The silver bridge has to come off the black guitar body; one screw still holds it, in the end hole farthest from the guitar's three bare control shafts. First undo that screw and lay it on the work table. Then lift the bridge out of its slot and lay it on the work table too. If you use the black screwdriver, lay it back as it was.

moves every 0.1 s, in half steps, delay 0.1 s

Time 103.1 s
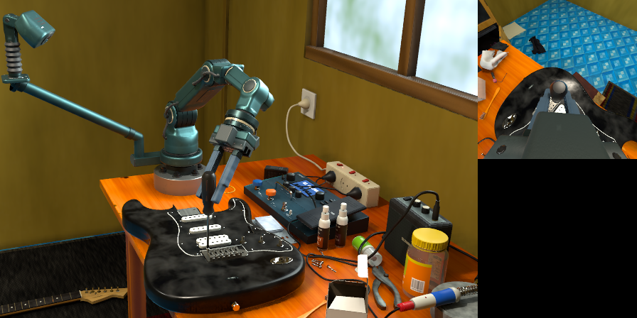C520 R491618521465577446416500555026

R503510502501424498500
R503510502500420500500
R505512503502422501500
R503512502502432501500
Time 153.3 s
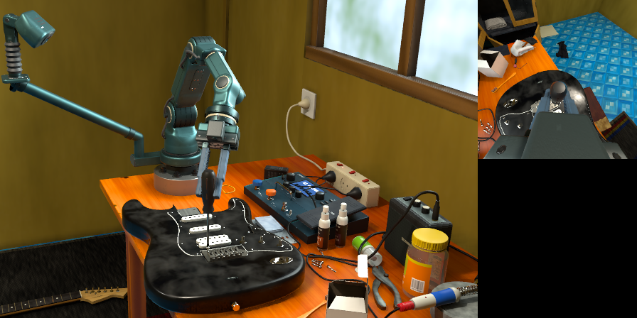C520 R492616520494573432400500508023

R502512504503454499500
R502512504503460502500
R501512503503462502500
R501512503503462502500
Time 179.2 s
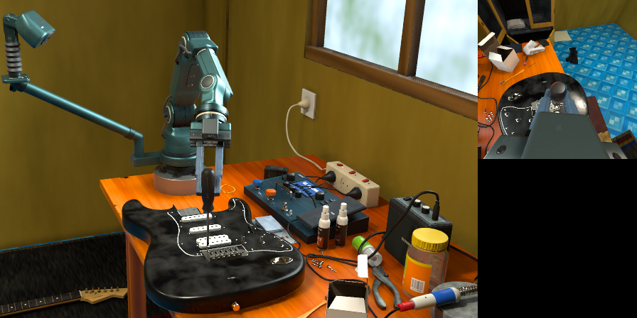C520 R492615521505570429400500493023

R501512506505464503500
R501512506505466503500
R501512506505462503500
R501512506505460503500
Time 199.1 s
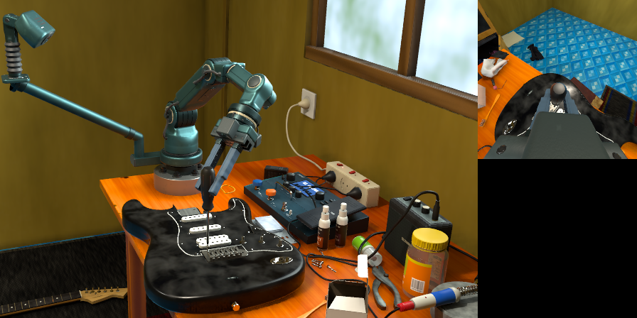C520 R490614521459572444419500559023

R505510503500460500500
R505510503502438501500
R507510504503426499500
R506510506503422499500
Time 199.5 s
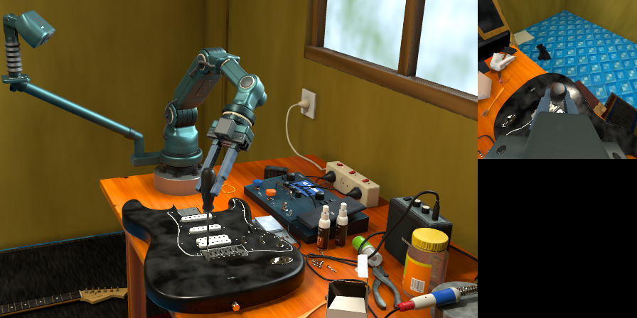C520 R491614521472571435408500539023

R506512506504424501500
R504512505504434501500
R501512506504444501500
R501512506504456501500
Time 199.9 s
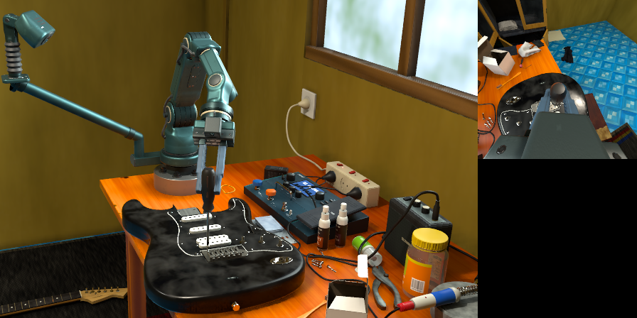C520 R492614521498570429400500503023

R501512506504462501500
R501512506506464502500
R501512506505462503500
R501512506505460503500
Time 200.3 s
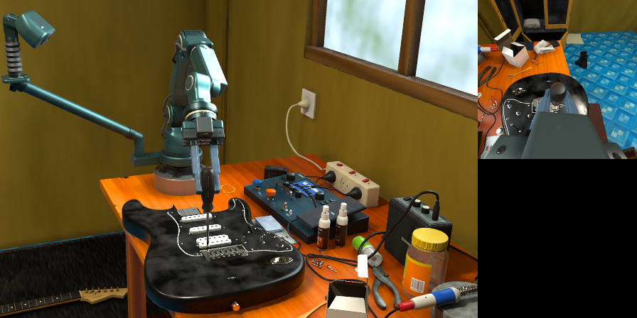C520 R492614521515570430402501480023

R501512506507456504500
R501512506507450504500
R504512505505442503500
R503512507504432505500
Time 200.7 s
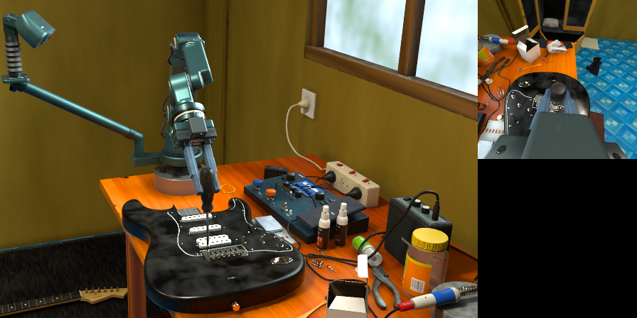C520 R492614521532570437410501455023

R504512505502422504500
R503510507502422504500
R501510506502430504500
R502508504502458504500
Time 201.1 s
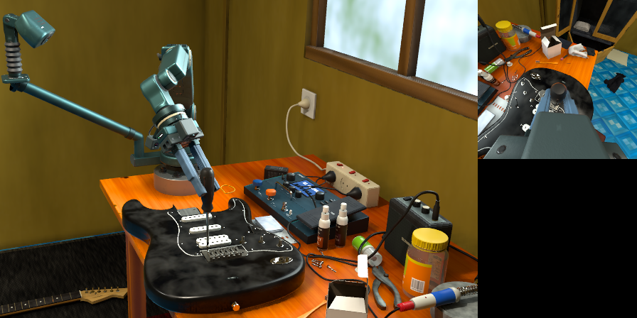C520 R493614521552571452431501427023

R504502501502490504500
R504496498502528504500
R502492497501554503500
R498490496501570503500
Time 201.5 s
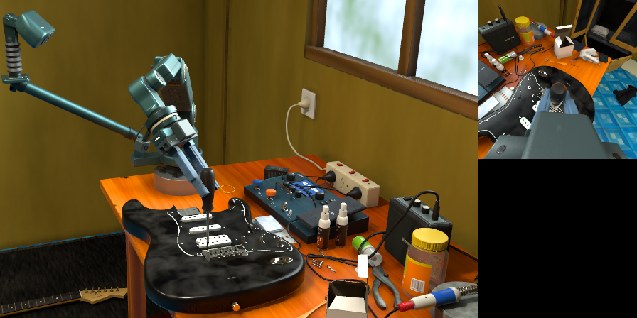C520 R493614521554572457438500422023

R494492498500574500500
R494496498500570500500
R496498499500560500500
R497498498500552500500
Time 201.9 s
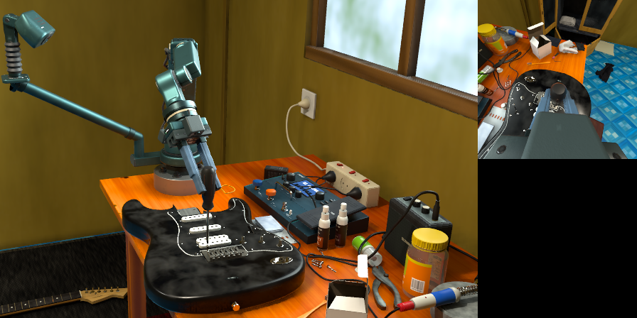C520 R492613520532572439412500453023

R498498499498544499500
R498498499498540499500
R498498499498538499500
R498498499500538500500
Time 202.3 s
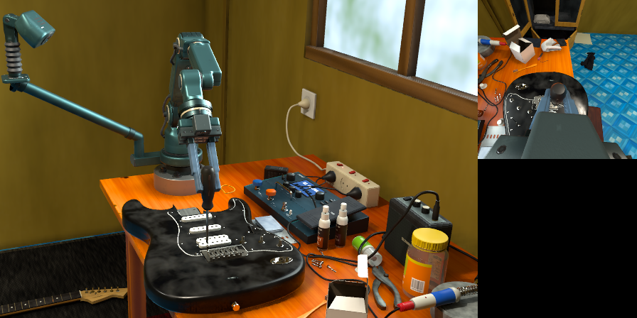C520 R492613520516572433403499476023

R498498499498540499500
R497500501498546499500
R496500499498556499500
R494498498498568499500
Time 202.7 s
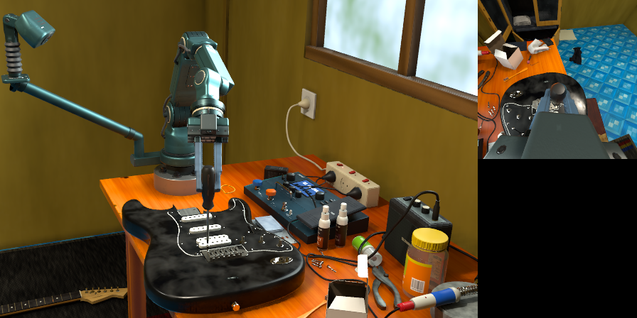C520 R492613520500572431400500499023

R493496500498578499500
R494498501498578499500
R493498503498572499500
R495500504498560499500
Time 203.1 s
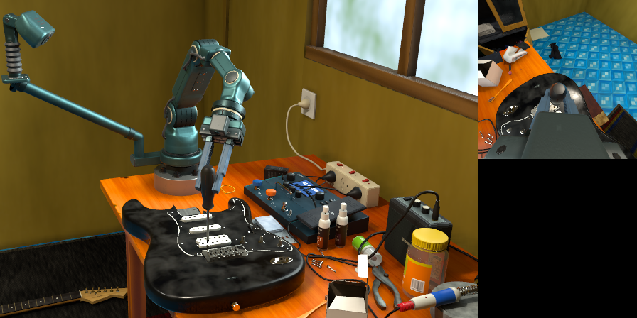C520 R491612520472572436408500540023

R498502503500538500500
hold
hold
hold
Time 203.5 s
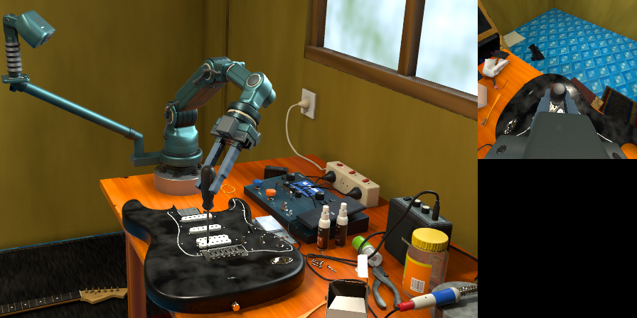C520 R490613521459572444419500559023

hold
R500500500
R499502502
R499510502
R500516500500498500500
R502514501500480500500
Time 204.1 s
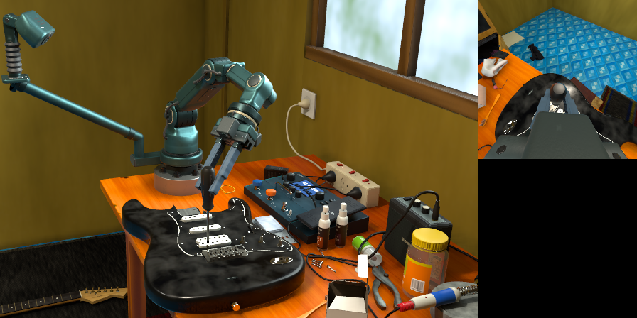C520 R490613521459572444419500559023

R505510503500460500500
R505510503501440498500
R507510504503426499500
R506510506504422501500
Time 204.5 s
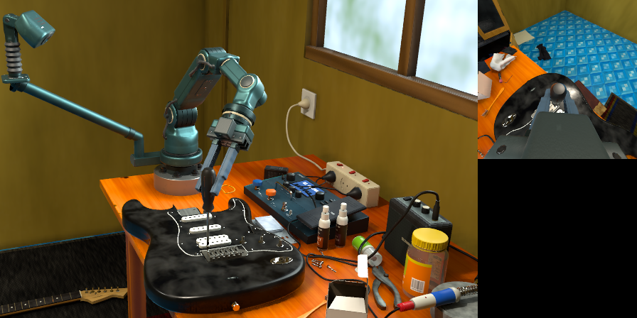C520 R491614521469571437410500544023

R506512506504424501500
R503512507506434499500
R501512506506444499500
R501512506504454501500
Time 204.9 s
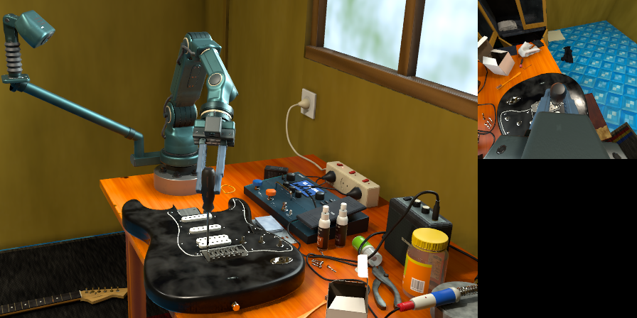C520 R492614521500571429400500500023

R501512506505460503500
R501512506505464503500
R501512506505464503500
R501512506505460503500
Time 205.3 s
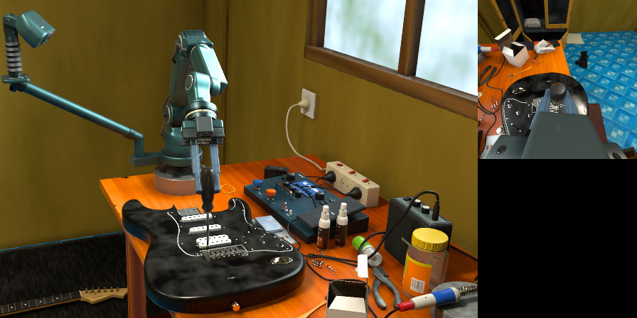C520 R492614521516570431403501478023

R501512506505456503500
R501512506507448504500
R502512504505440503500
R504512505504432505500
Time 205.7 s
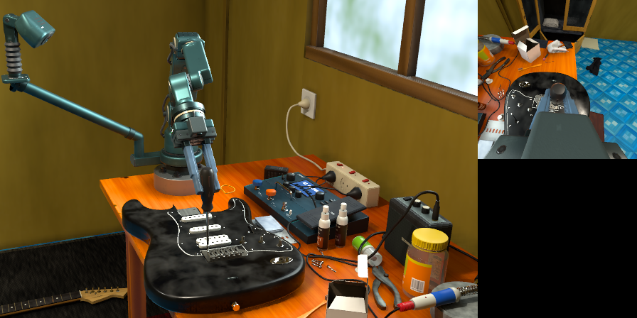C520 R492614521532570437411501455023

R504510505502424504500
R503510507502426504500
R501510506502432504500
R502508504
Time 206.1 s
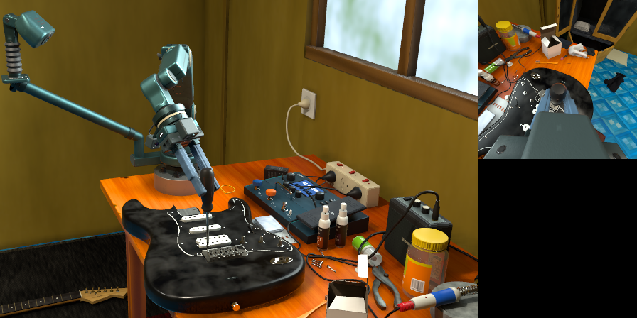C520 R493614521554571454435501424023

R504502501502488504500
R504498498502524504500
R502492497502550504500
R499490497501568503500
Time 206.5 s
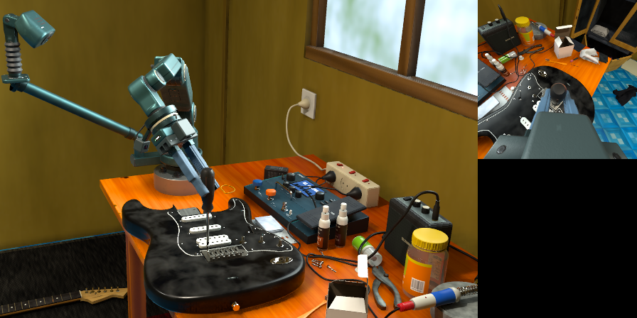C520 R493614521555572457438500421023

R495492497500574500500
R494496498500570500500
R494498498500562500500
R497496498498552499500
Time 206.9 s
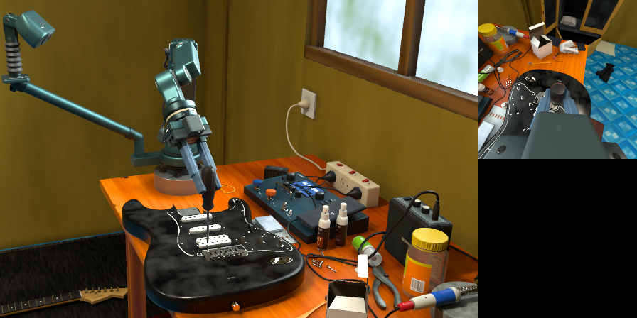C520 R493613520533573440413500452023

R498496499498546499500
R498498499498540499500
R498498499498538499500
R498500499498538499500
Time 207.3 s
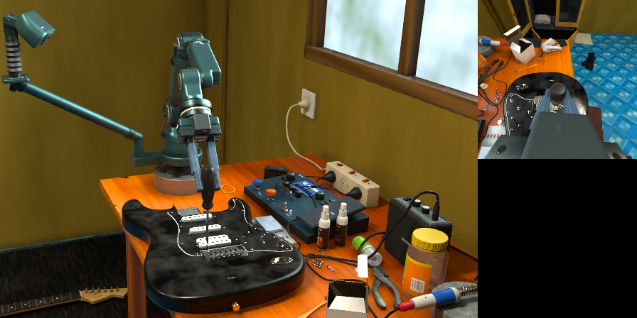C520 R492612520518572434404500473023

R498500499500540500500
R497500501500546500500
R496500499500554500500
R494498501498566499500
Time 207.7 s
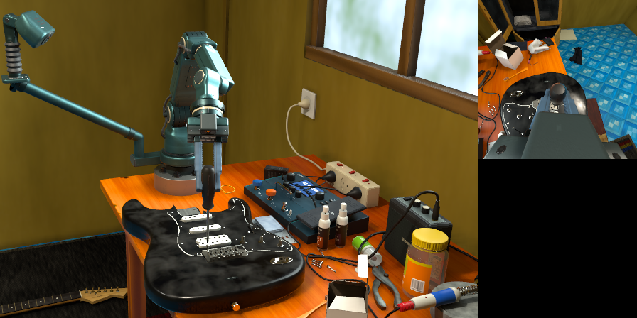C520 R492613520500573431400499499023

R493496500498576499500
R493496500498580499500
R494498501498574499500
R496500502497562501500
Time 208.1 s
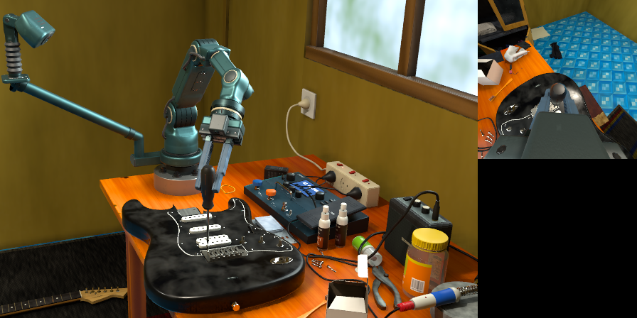C520 R491612520473572437408500539023

R498502503497540501500
R498502503
R499500502500506500500
hold
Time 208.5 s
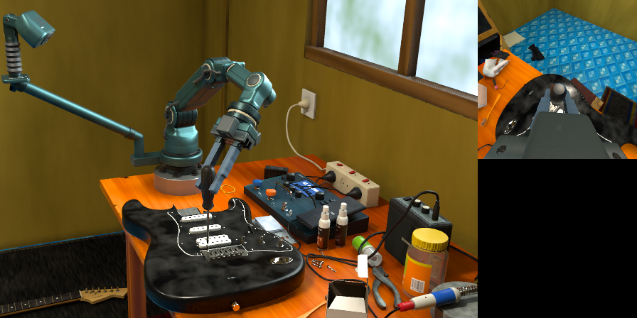C520 R490612520459572444419500559023

hold
R500500500
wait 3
R502502501
R502508501
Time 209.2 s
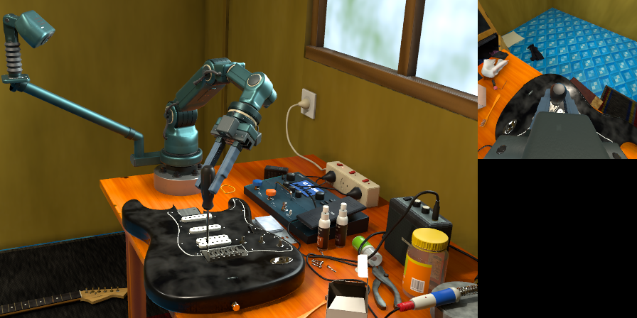C520 R490613521459572444419500559023

R502516501
R502514501500486500500
R503510502501466498500
R505510503501444498500
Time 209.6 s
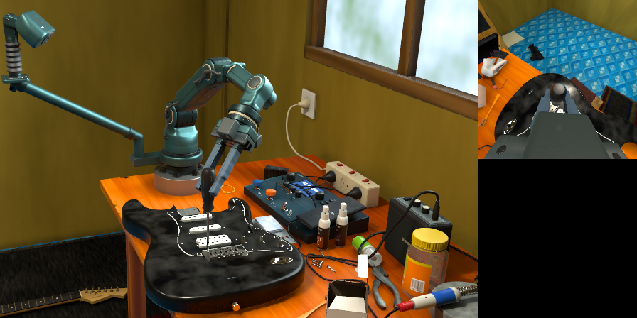C520 R491614521459572443419500558023

R507510504503430499500
R506510506503424499500
R506512506506424499500
R504512505506430499500
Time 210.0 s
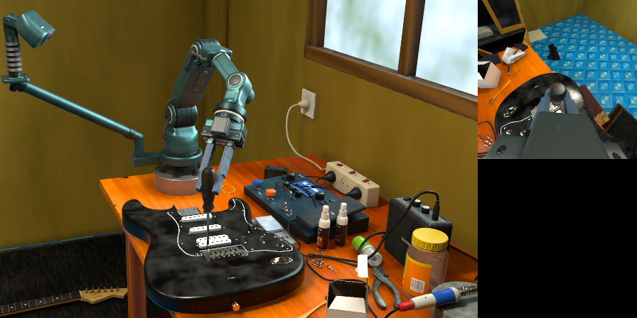C520 R491614521484571431402500522023

R503512507506440499500
R501512506504450501500
R501512506504458501500
R501512506506462502500
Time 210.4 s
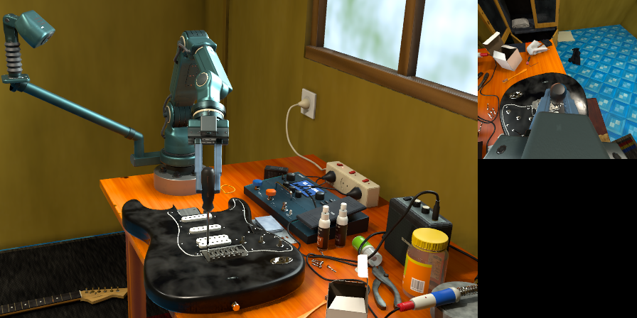C520 R492613521506571430400500492023

R501512506505464503500
R501512506505462503500
R501512506505458503500
R501512506505450503500
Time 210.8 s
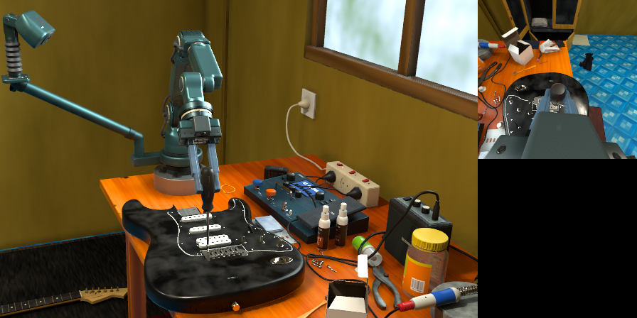C520 R492613521520570432404500472023

R501512506505442503500
R504512505504432505500
R504512505504426505500
R504510505504424505500
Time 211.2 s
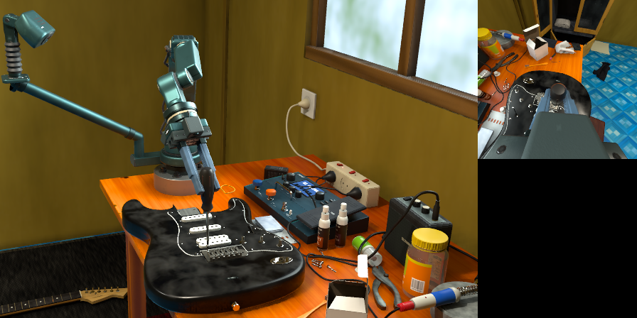C520 R492613521542571443419501441023

R501510506502430504500
R501508506502448504500
R503504502501480503500
R504500498502514504500
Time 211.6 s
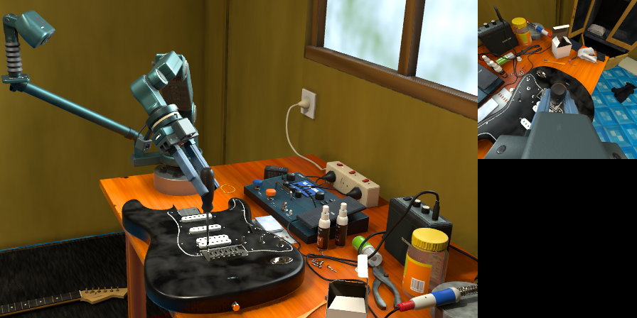C520 R493613521559571461444500417023

R502494497502544504500
R501490496501564503500
R495490497500572500500
R494494498500572500500
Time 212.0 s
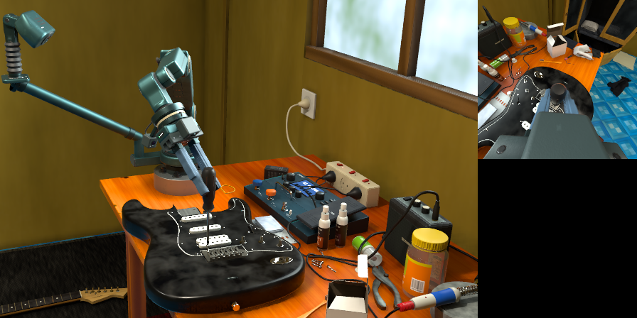C520 R493613520549573452430500429023

R494498498500564500500
R497498498500556500500
R498498499498548499500
R498498499498542499500
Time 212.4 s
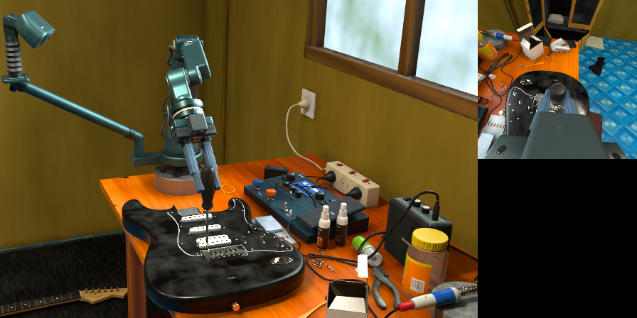C520 R492613520527573437408500460023

R498498499498538499500
R498498499498538499500
R497498501500540500500
R497500501500544500500
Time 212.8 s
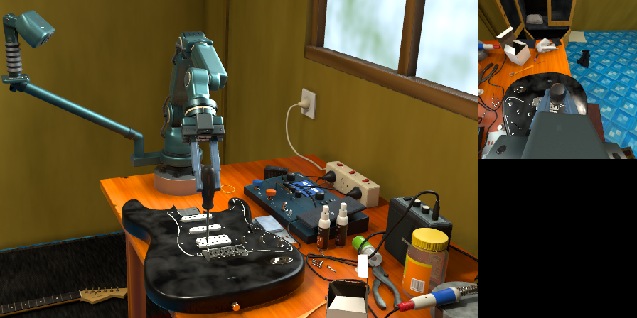C520 R492612520512573432402500482023

R496500499500554500500
R496500499498564499500
R494496498497574498500
R493496500497578498500
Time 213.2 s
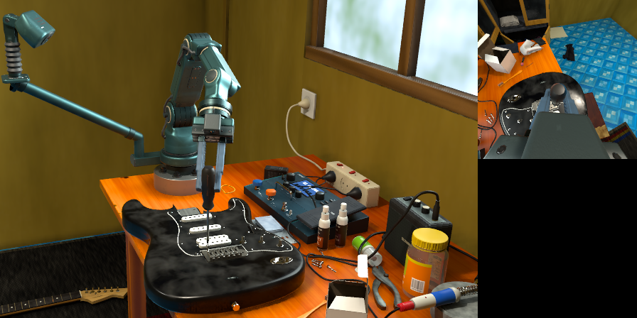C520 R492613520489573432401499515023

R494498501498576499500
R495500504500566500500
R497502505500546500500
hold
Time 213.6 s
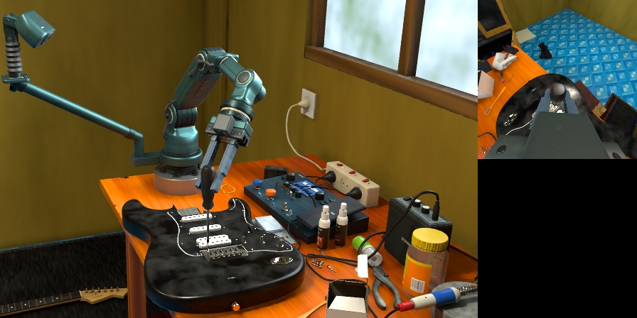C520 R491612520463572442415500553023

hold
hold
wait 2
R500502500
R500510500
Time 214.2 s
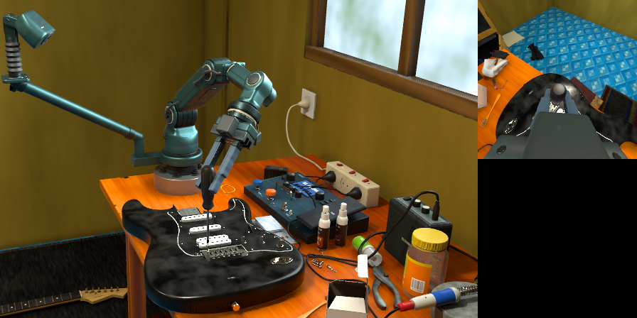C520 R490612521459572444419500559023

R500516500
R500514500
R500510500
hold
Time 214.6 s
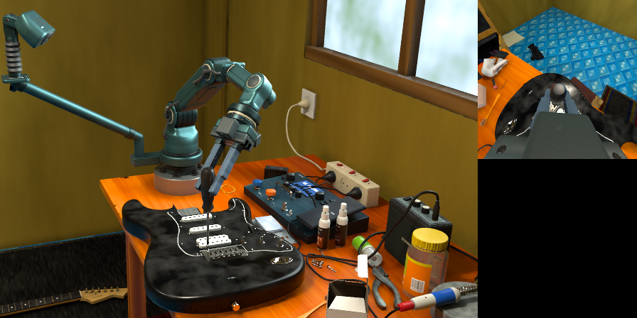C520 R490613521459572444419500559023

hold
R503510499502482501500
R506510502502460501500
R508510503503440499500
R506510506503428499500
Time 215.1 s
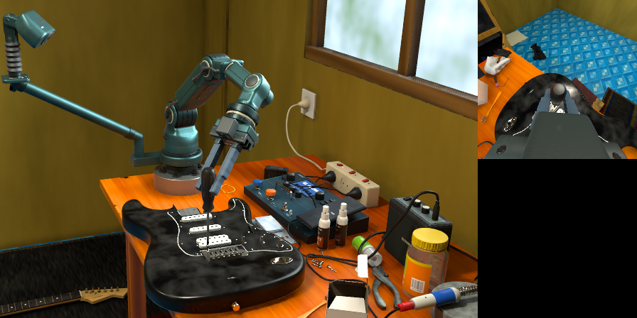C520 R491613521466571439413500549023

R506512506504424498500
R504512508504426498500
R503512507506436499500
R503512507506446499500
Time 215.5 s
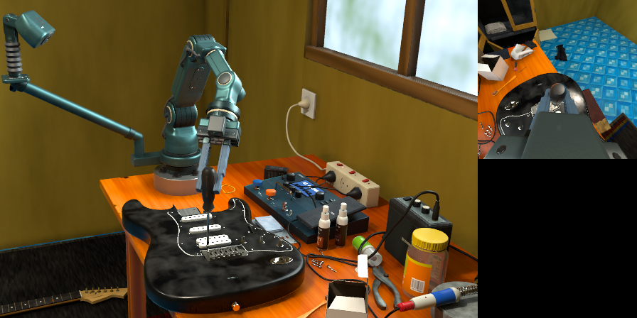C520 R492613521493571430400500510023

R501512506506454502500
R501512506506460502500
R501512506506462502500
R501512506506464502500
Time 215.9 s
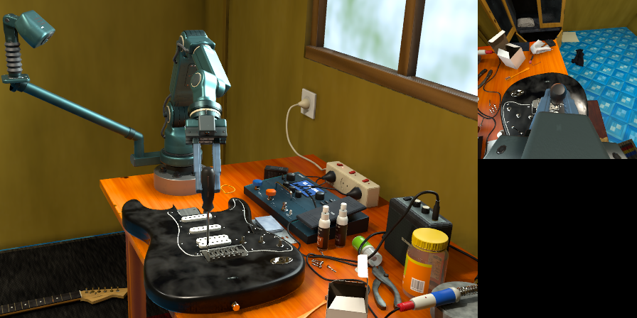C520 R492613521512571430401500484023

R501512506505462503500
R501512506505458503500
R501512506505452503500
R501512506505446503500
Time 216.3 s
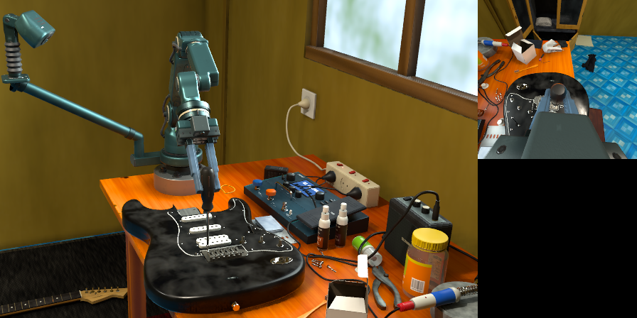C520 R492613521526571434407501464023

R503512507504438505500
R503512507504428505500
R504512505504426505500
R501510506502430504500
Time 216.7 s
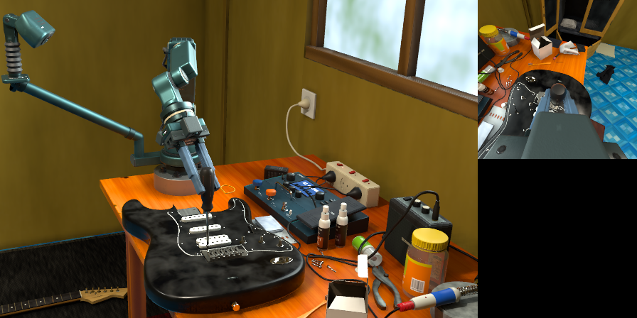C520 R493613521546571447424500435023

R503506502502460504500
R506502499502494504500
R505496496502532504500
R501492496501556503500
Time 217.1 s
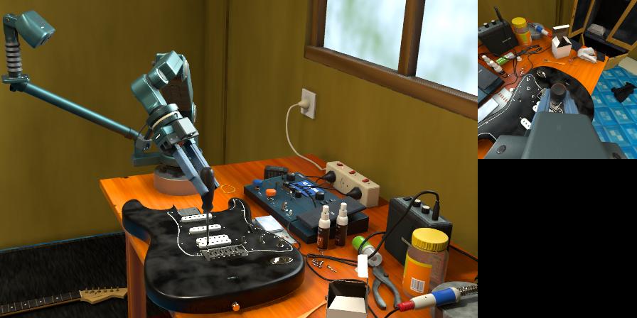C520 R493613521554572457438500422023

R498490496500568500500
R494492498500570500500
R494496498500562500500
R497498498500554500500
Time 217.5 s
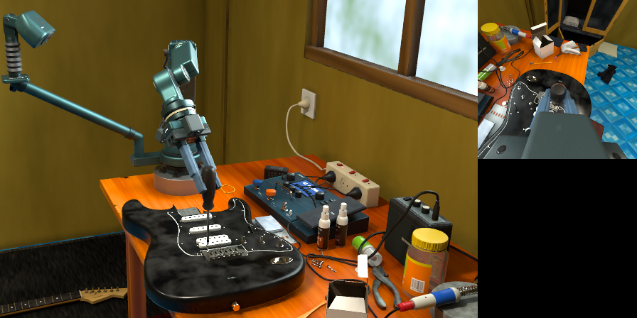C520 R493612520537573443416500445023

R498498499498546499500
R498498499498542499500
R498498499498538499500
R498498499500538500500
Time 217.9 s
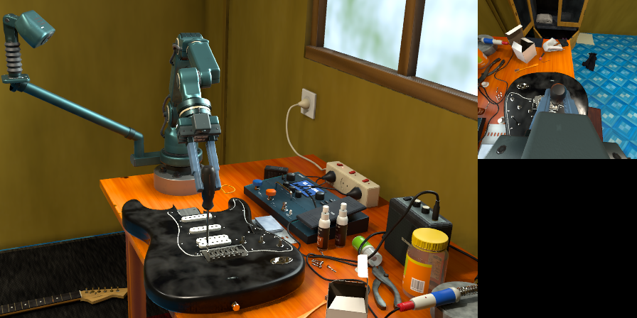C520 R492612520519573434404499471023

R498500499500538500500
R497500501500542500500
R496500499498550499500
R496498499498560499500
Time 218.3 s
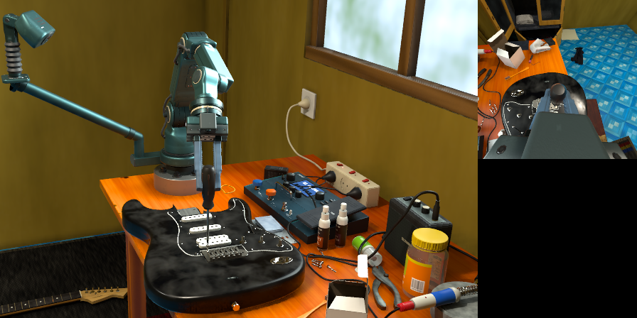C520 R492612520505573432400499492023

R494498501498570499500
R494498501498576499500
R494498501498574499500
R494498501498568499500
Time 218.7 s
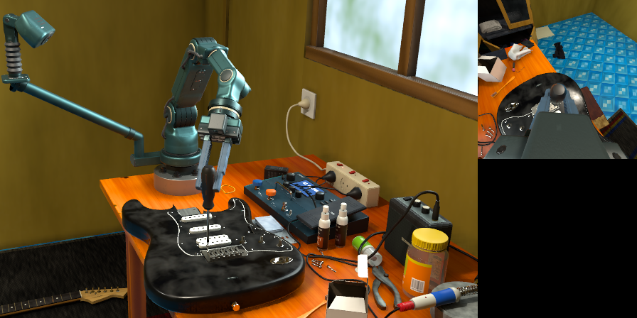C520 R491612520480573434404499528023

R495500504498552499500
R498502503
hold
R500500500500504500500
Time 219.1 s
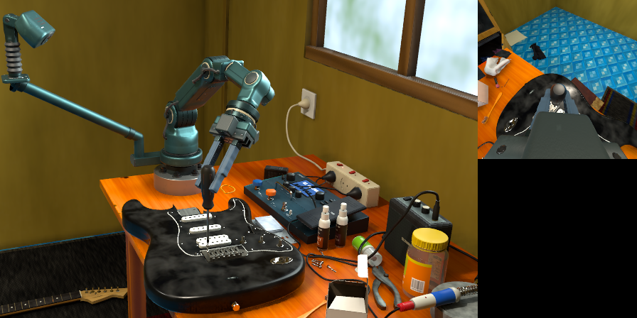C520 R490612520460572444418500558023

hold
hold
hold
hold
hold
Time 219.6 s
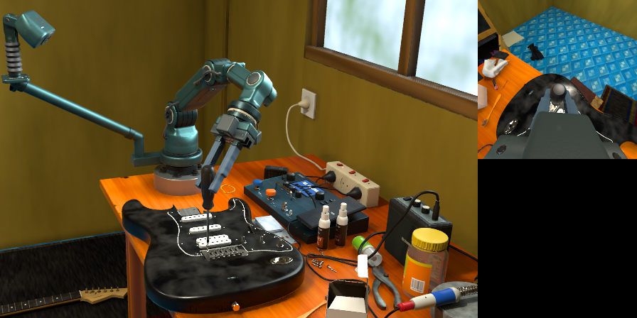C520 R490612520459572444419500559023

R499500502
hold
R499504502
R500510500502500501500
R500516500502496501500
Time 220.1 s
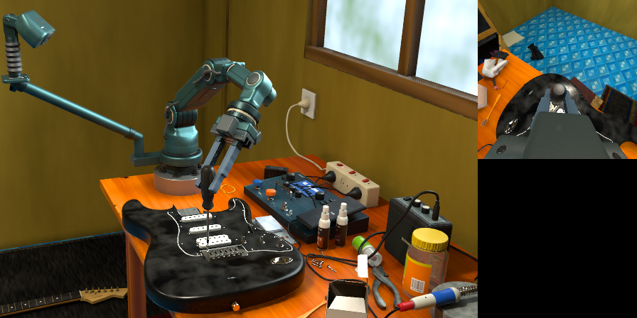C520 R490613521459572444419500559023

R504514501500480500500
R505510503500462500500
R507510504500442500500
R506510506503430499500
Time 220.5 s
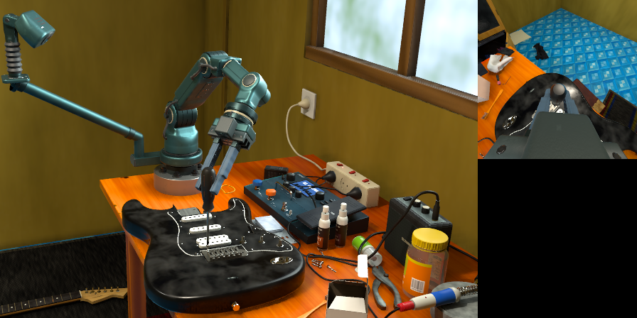C520 R491613521466572439413500549023

R506512506504426498500
R506512506506426499500
R504512505506436499500
R503512507506444499500
